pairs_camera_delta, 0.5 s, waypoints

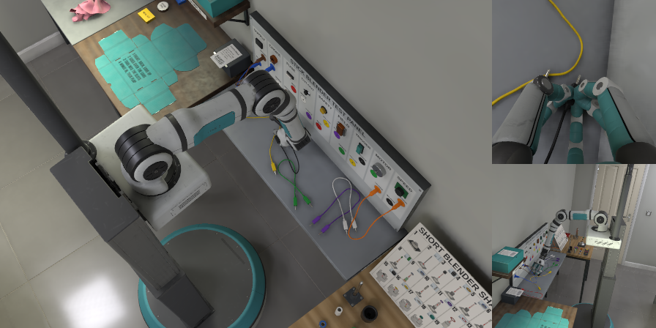R 162 -129 1930, -8 -16 98, 99 8 9, 5, tips 0 -9 140, 8 -3 139, 5 7 140, -4 13 142, -12 -9 143. Base. Camera 1692, -7 -45 -89

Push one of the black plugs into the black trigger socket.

position x=+0 y=-5 z=-20 grip=-4 thumb thumb_x=+0 thumb_y=+12 thumb_z=-9 index index_x=-18 index_y=+6 index_z=-15 middle middle_x=-13 middle_y=-17 middle_z=-16 ring ring_x=+10 ring_y=-23 ring_z=-19 little little_x=+24 little_y=+14 little_z=-20 | base forward=+0 left=+0 turn_left=+0.0
